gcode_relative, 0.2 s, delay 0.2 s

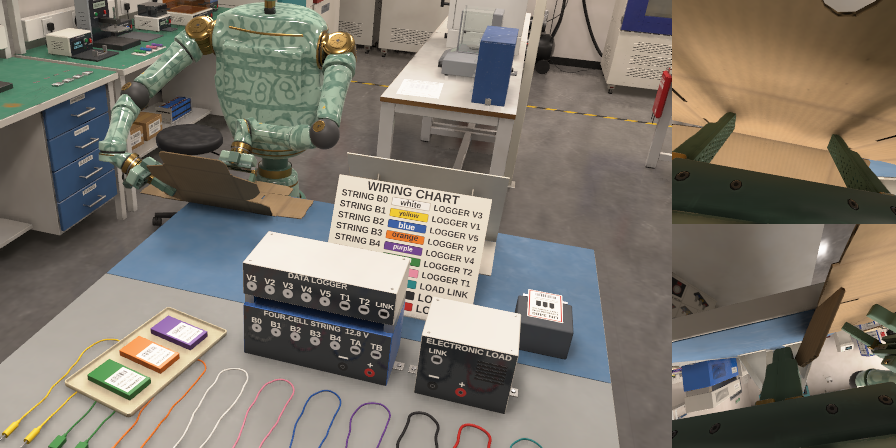R 539 -122 55, -2 88 -47, -100 -2 1, 0. L 391 -2 18, 70 1 -72, -2 100 0, 109. Base. Camera 2103 804 893, -86 -23 -46, -28 96 5

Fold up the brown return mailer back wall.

T1 G91 G1 X-24.4 Y-1.0 Z-2.1 A0.8 B-0.2 C0.0 S0.0
T2 G91 G1 X0.0 Y0.0 Z0.0 A0.0 B0.0 C0.0 S109.0
